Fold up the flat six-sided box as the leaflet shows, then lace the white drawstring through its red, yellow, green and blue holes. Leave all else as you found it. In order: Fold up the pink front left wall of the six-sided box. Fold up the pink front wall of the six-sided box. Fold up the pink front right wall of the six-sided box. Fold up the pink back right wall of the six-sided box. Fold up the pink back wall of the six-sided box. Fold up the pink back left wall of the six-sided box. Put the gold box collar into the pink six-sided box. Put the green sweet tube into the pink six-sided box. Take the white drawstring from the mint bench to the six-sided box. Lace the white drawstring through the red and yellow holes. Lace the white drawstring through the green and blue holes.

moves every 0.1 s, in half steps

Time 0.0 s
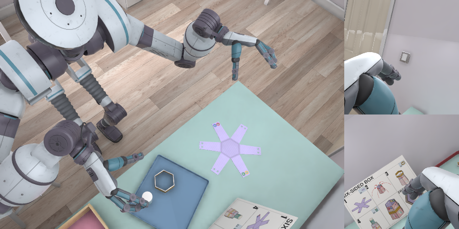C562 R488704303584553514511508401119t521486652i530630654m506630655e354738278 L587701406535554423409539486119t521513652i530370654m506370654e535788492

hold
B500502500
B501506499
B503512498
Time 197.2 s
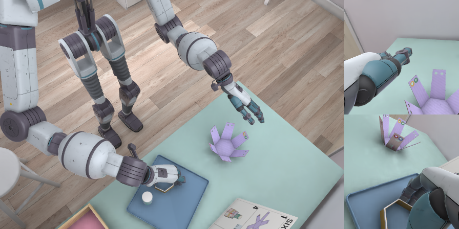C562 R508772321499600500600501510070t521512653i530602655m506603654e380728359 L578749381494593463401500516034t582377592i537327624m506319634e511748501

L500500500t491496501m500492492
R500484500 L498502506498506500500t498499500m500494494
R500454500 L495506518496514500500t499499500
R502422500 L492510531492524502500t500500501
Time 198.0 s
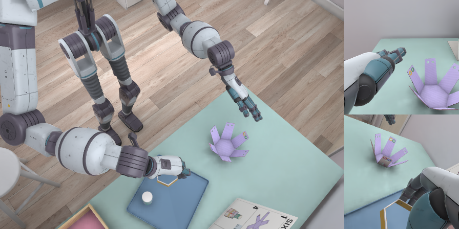C562 R512748322500600501599500511070t521512653i530602655m506603654e384722352 L574752390481589459410501543036t575373592i538323619m506310626e514746522

R586462527508490500500 L490514541486534505500t498499500i500501501
R596480532508490498500 L490514541486534505500t501500500i500500501
R596484532508488498500 L488514541488532505500t501500500
R596486532508488498500 L488512541488532505500
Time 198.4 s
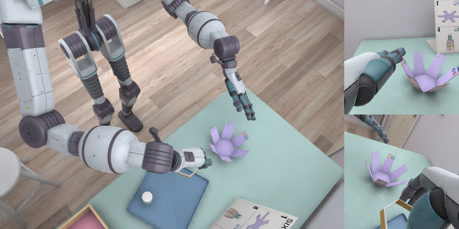C562 R531742329501600507598498519070t521512653i530602655m506603654e403720351 L571755399469586459423504564036t574373592i538323619m506310626e519740539

R596484532508490496500 L488514541488534507500t501500500
R596486534506490496500 L488514541486534507500t501500500
R596486532506490496500 L488514541486534507500
R596486532506488498500 L488512539488534505500t501500500
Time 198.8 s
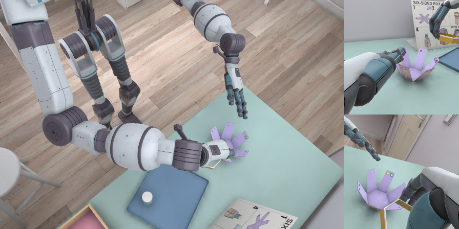C562 R552739336502599512596495526070t521512653i530602655m506603654e424717352 L568758407457581461442508581036t574373592i538323620m506310626e525732551

R596486532506488498500 L488514539488532505500t499500500
R584490529506492496500 L490514535490530505500
R563502522506494496500 L492510529492526504500t497499500
R539506512 L493504518494518504500
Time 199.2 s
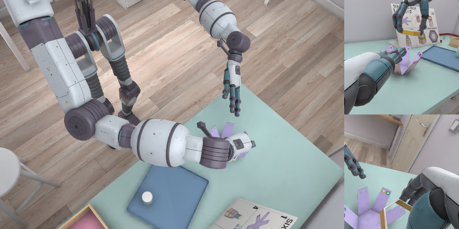C562 R570738343502598517594492533070t521512653i530602655m506603654e441711356 L565760415448578466460513591036t575373592i538323620m506310626e528728556

R516504503t502517499i499489499 L496502508t500499500
R500502500
Lt499500500
Lt499500500
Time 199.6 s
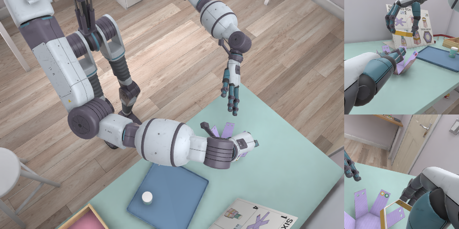C562 R572738343503598517594491533070t522512653i530602655m505602654e443711356 L564760416446577467463514592036t574373592i538323620m506310626e529728556

R500504500498500500500 L500508496t498499500
R498516500494500502500 L496522492
R498524500490502505500 L493530488
R498526500490502505500 L493530488t499500500
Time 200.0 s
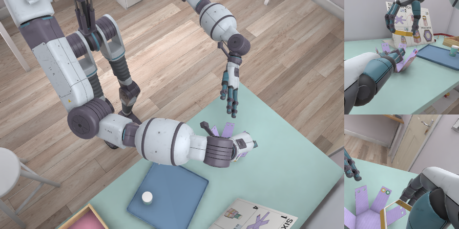C562 R571741343501599514594494533070t522512653i530602655m505602654e442711357 L564764414445577467463513592035t573372592i538323620m506310626e528729554

R498524500492502504500 L495524488t501500500
R496528502494502504500 L496524492t499500500
R496528502 L496520492
R498530502 L496512492t499500500
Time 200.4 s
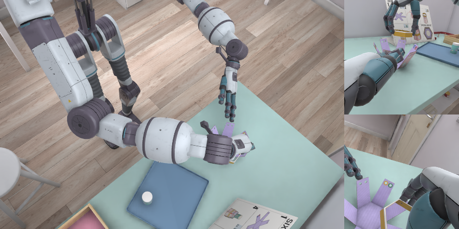C562 R571746343499600509595498532070t522512653i530602655m505602654e442713357 L563769412445577467463514592035t573372592i538323620m506310626e526731552

R500530502 L498506494
R500530502 L498502496
R500526500 L500500496
R500516500 L500498496500502500500
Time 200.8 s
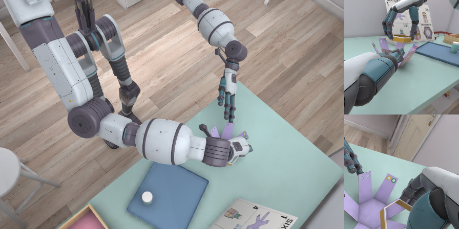C562 R571753344499600509595498532070t522512653i530602655m505602654e441714359 L562770411445577467463514592035t572372592i538323620m506310626e526732551

R500506504506500500500t500518498 L500498496
R503498512514502497500 L500498496
R503494518522502497500 L500500494
R503492522528500496500 L499500488
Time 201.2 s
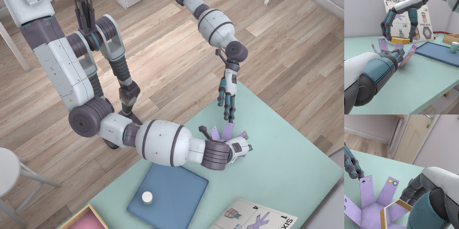C562 R571753346500599516595495531070t522512653i530602655m505603654e442715360 L562770410445577467464514592035t572372592i538323620m506310626e527732550

R506492526528500496500 L497498482
R506494526522500497500 L495498476
R504494526518500497500 L494500474
R504492528516500497500 L494500472
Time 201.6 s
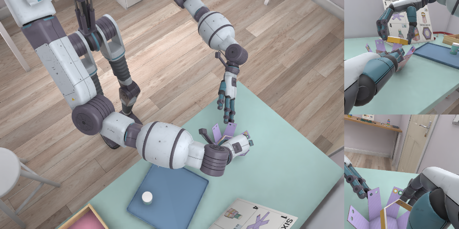C562 R572751352503594535595486529070t522512653i530602654m505603654e443717363 L561769405445577467464513592035t572372592i538323620m506310626e528733546

R504494528514500497500 L494500470
R505494520510500497500 L494500472
R503496512 L496498474
L499498480
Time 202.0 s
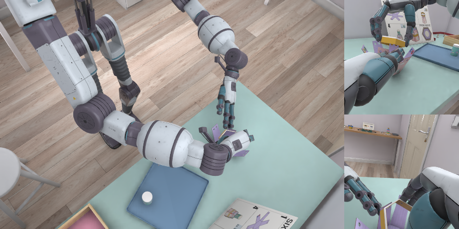C562 R573750357504591542594482528070t522512653i530602654m505603654e444718365 L560769399445577467464513592035t572372592i538323620m506310626e528734541

R500502502498500500500 L497500486
R500502502494500502500 L498502492
R500500506486500503500 L500502496
R500500508474500504500 L500504498
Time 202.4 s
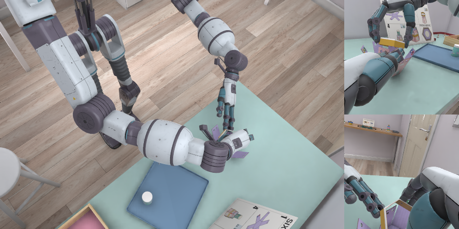C562 R573750358503593537595485529070t522512653i530602655m505603654e443718365 L560770397445577467464513592035t572372592i538323620m506310626e528735539

R501502512466500506500 L500506500
R503502512464500506500 L500508500
R505502512466500506500 L500508500
R503506510468500506500 L498508498m500499499
